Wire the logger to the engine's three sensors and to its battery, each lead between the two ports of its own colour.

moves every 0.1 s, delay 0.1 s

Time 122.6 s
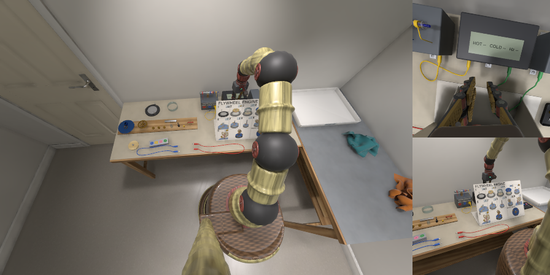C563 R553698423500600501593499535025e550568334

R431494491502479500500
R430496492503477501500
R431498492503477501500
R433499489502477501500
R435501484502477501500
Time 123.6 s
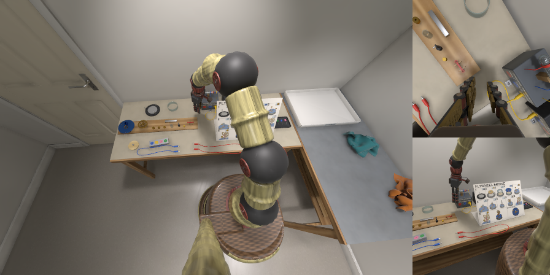C563 R490701402494598516539487591025e523559316

R498516436510482502500
R505519434502483498500
R506521435494484494500
R507523440487486491500
R506523447483489490500
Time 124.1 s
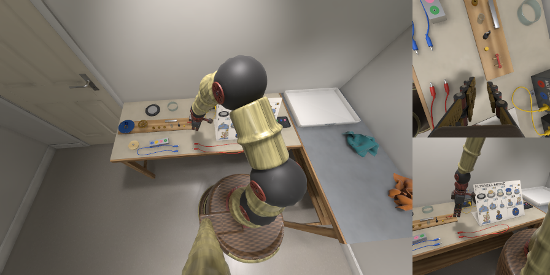C563 R488710371490598520509481598025e521555306

R506524460485493492500
R504524472489497494500
R504521485
R502515494497500499500
R502507498
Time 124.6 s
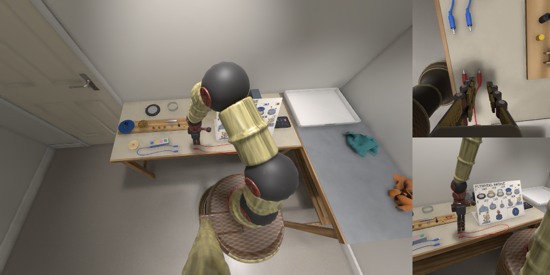C563 R490723355500600500499500600025e516561311

hold
hold
hold
hold
R501499500
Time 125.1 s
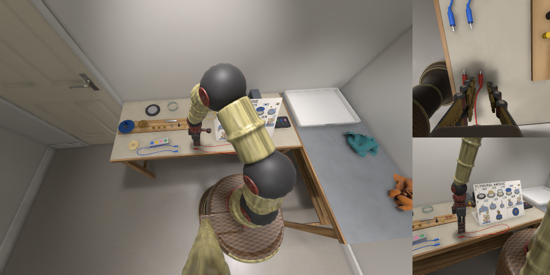C563 R490724355500600500499500600025e515562312

R502499500
hold
hold
hold
R501499499
R502502499
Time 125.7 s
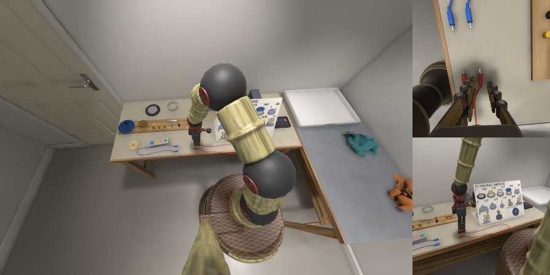C563 R490724355500600500499500600025e515562312

R502504498
R502504498
R501503499
R501503499
R501504499
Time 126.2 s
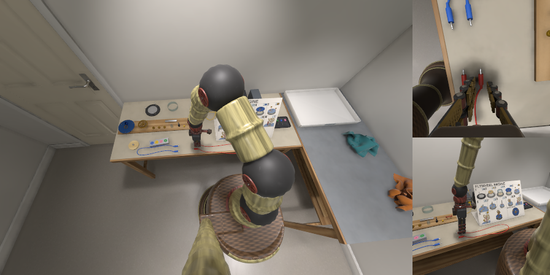C563 R491727354500600499499501600025e515564313

R501504499
R501504499
R502504499
R502503499
R501498499
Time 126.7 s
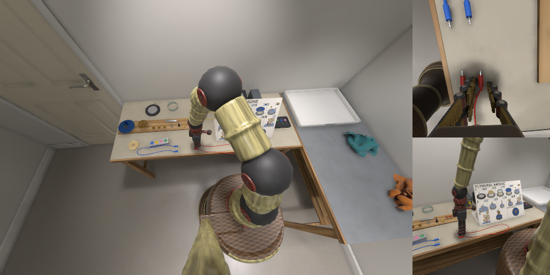C563 R491729355500600499499501600025e514565315

hold
hold
hold
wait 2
R501499499500500500474
hold
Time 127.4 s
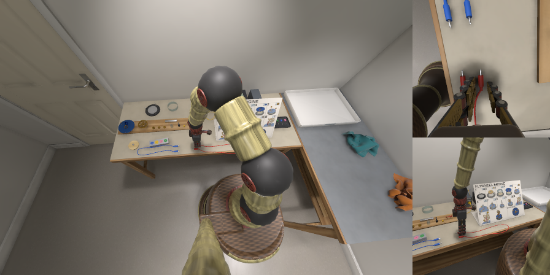C563 R491729354500600499499501600025e514565315

hold
hold
hold
hold
hold
hold
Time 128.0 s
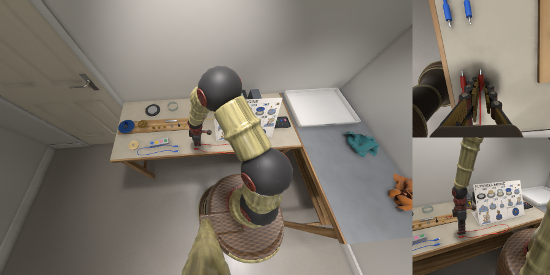C563 R491729354500600499499501600011e514565315

hold
hold
R501496499
R501490499
R501482499
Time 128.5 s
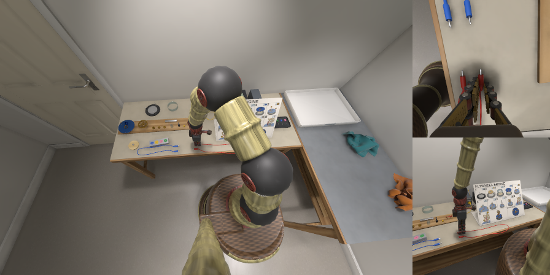C563 R491728354500600499499501600010e514564314

R501473499
R501466500
R501465499500500500500
R501470499
R501482500
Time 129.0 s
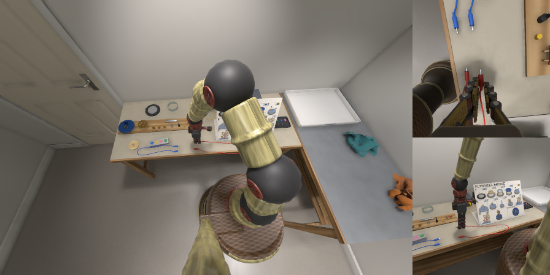C563 R491714354500600500499500600010e519554306

hold
hold
hold
hold
R500498508501500501500
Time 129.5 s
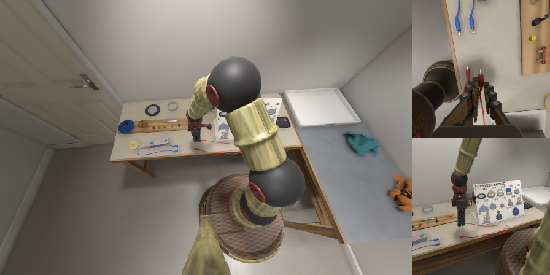C563 R491712355500600500499500600010e520554305

R500498520502500501500
R499498538506504503500
R498497551510508506500
R497497561514512508500
R497496566515514509500
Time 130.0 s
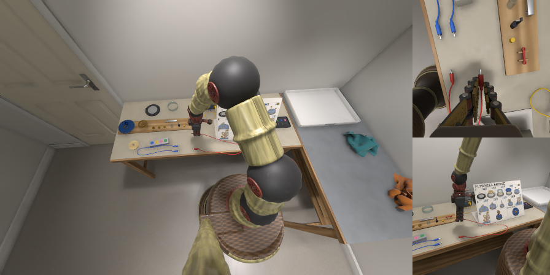C563 R490712372495599509507491599010e522557311

R498496566507516505500
R499496565498517501500
R504498560490517498500
R512499551487515496500
R522498540489512496500
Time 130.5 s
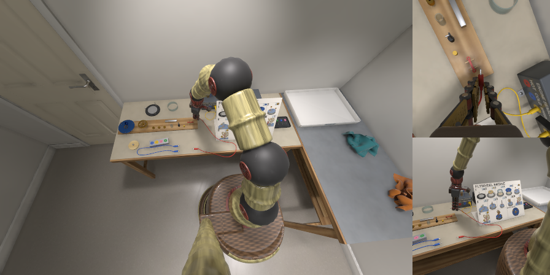C563 R490712405496599510535492593010e521570329

R532497531493510497500
R542497522497509499500
R551498516499507500500
R559499511500504500500
R565500507
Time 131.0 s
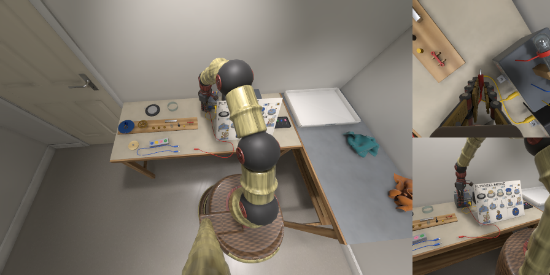C563 R510711418499600500550500587010e532576337

R567500505
R568500505
R567500505
R566502505500501499500
R563506505500504499500
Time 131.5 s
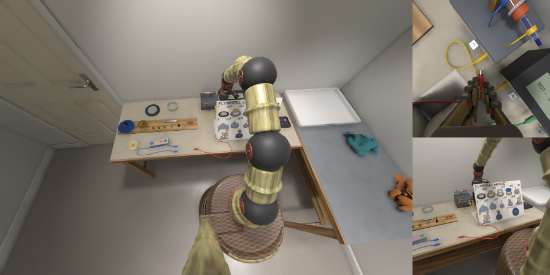C563 R545713421499600500550501586010e549576339

R558509505500509499500
R543510504500524499500
R526508503501537499500
R514507501500541499500
R510508500500539499500
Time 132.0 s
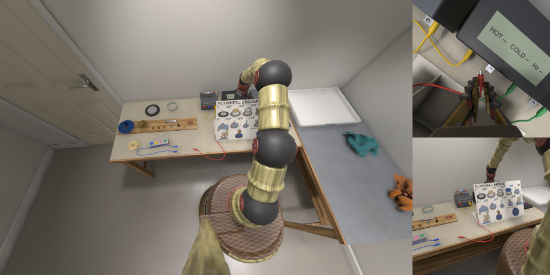C563 R567718424500600500584500554010e559581342

R509507500500533500500
R507505501501527500500
R504503500501520500500
R502502499500514500500
R501501499500507500500
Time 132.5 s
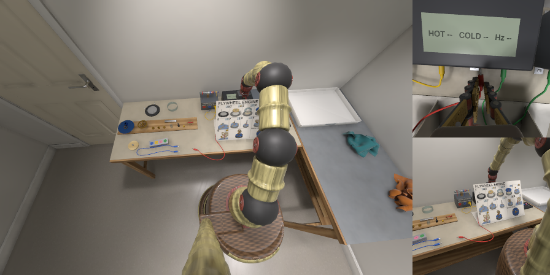C563 R571721424500600500599500514010e561584343

R500499499500503500500
R500498499
hold
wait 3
R499498499
hold
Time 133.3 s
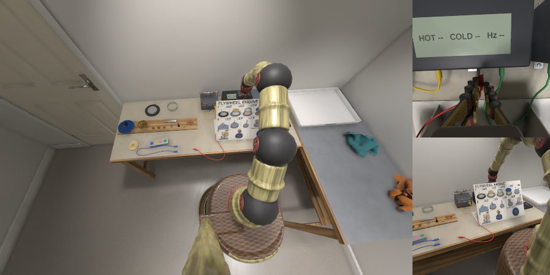C563 R571722424500600500600500509010e561584343

hold
hold
R500498501
R500497504
R499497505
R499497505
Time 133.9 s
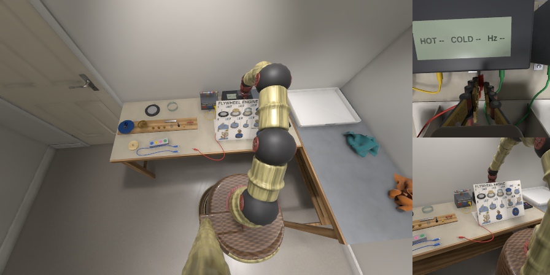C563 R571722426500600500600500509010e561585344

R499498504
R500498504
hold
R499499502
hold
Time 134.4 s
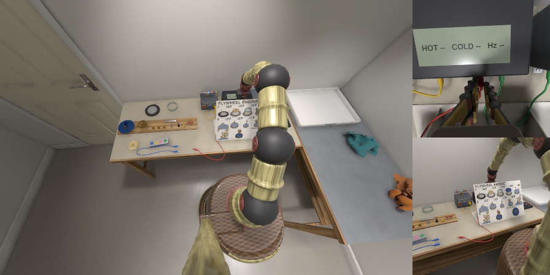C563 R571721428500600500600500509010e561586345

hold
R499498502
R499498504
R499498506
R499497506
R499496506
R499496507
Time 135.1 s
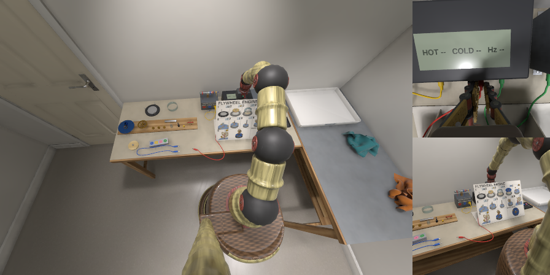C563 R570721429500600499600500509010e560588347

R498495509
R498495509
R498494509
R498494510
hold
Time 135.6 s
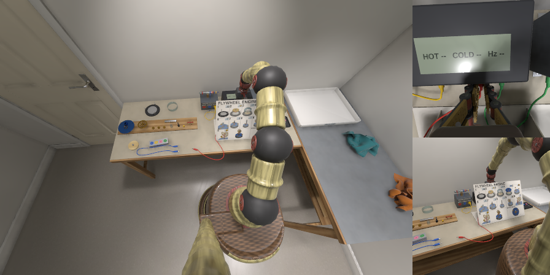C563 R570721431500600498600500509010e560589348

R498494510
hold
hold
R499496505
R499498500
R499499498
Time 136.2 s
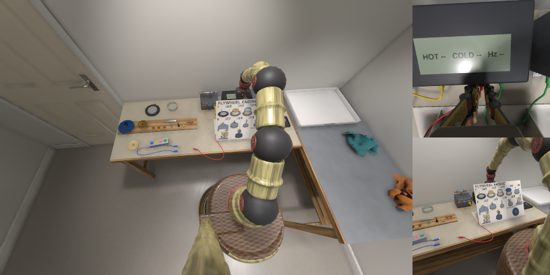C563 R570721431500600498600500509010e560589348

R499499496
hold
hold
R499498498
R499498499500500500516
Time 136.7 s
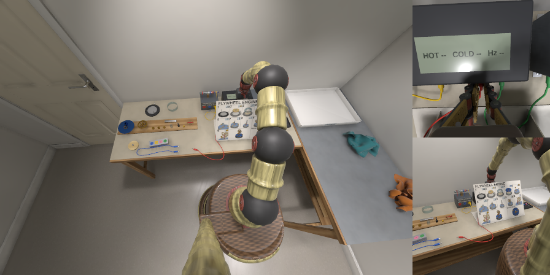C563 R570721430500600500600500509010e560587345

hold
hold
hold
hold
hold
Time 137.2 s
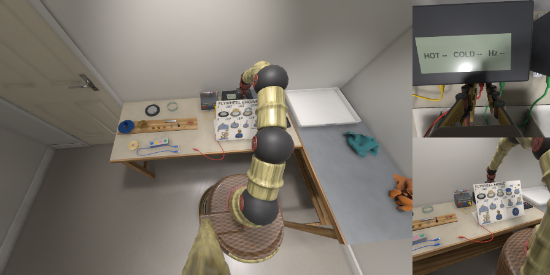C563 R570721430500600500600500509026e560587346

R500497499
R500488499
R497476497500499500500
R486462491500496500500
R473455485500494500500
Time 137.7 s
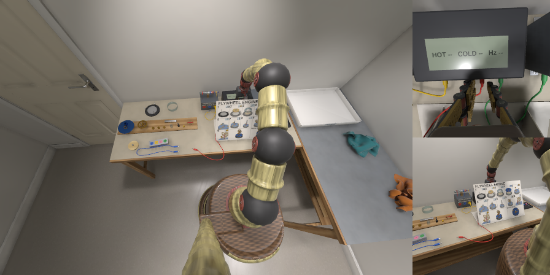C563 R568713428500600500599500511026e559581342

R458456482500491500500
R446465481500489500500
R438476484499488500500
R434485488499487500500
R432491491501485501500
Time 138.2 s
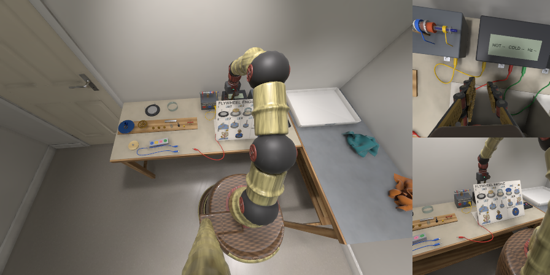C563 R541697422501600501595499530026e545568334

R431495491502484501500
R432496490503484501500
R433496489504483502500
R438498483506483502500
R444499475508484503500
